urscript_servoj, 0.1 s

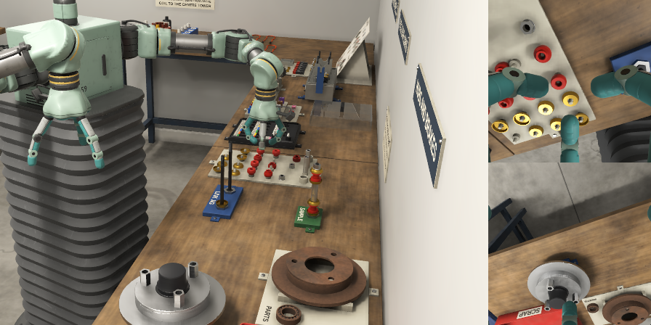R joints 107 70 -83 117 -126 136 121, 383 -369 283, 1 0 -100, 55 84 0, 142, tips 0 -82 147, 71 41 147, -71 41 147. L joints 86 43 -88 93 -127 108 -51, 534 248 124, 0 -1 -100, 40 -92 1, 41, tips 0 29 132, 25 -15 133, -25 -14 133. Torso joints 418. Base. Camera 1246 -1190 776, -43 81 -40, 87 49 3
servoj([1.8615, 1.2259, -1.4490, 2.0471, -2.1975, 2.3793, 2.1200]) # right
rq_move(0) # right
set_thumb([0.000, -0.082, 0.147]) # right
set_index([0.071, 0.041, 0.147]) # right
set_middle([-0.071, 0.041, 0.147]) # right
servoj([1.5023, 0.7506, -1.5339, 1.6184, -2.2208, 1.8884, -0.8967]) # left
rq_move(181) # left
set_thumb([0.000, 0.029, 0.132]) # left
set_index([0.025, -0.015, 0.133]) # left
set_middle([-0.025, -0.014, 0.133]) # left
set_torso([0.418])
set_base([0.000, 0.000, 0.0000])

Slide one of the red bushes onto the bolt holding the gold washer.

servoj([1.8624, 1.2255, -1.4496, 2.0466, -2.1979, 2.3802, 2.1191]) # right
servoj([1.4072, 0.8031, -1.5522, 1.5690, -2.2318, 1.7620, -0.9946]) # left
set_thumb([0.000, 0.028, 0.132]) # left
set_index([0.024, -0.015, 0.133]) # left
set_base([0.000, 0.000, -0.0003])
